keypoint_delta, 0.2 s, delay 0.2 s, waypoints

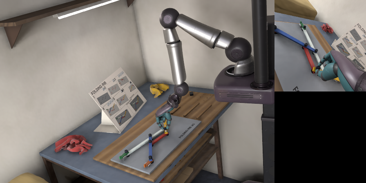R -4 826 1432, 0 100 0, -98 0 19, 3, tips 16 34 124, 16 61 125, 7 44 70, -10 41 62, -22 39 56. Base. Camera 1661, -7 38 92, 98 18 0

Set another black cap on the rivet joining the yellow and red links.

R501501502496499500505499499t501504499i500498500m500500501r500500499l500500500 B501499500
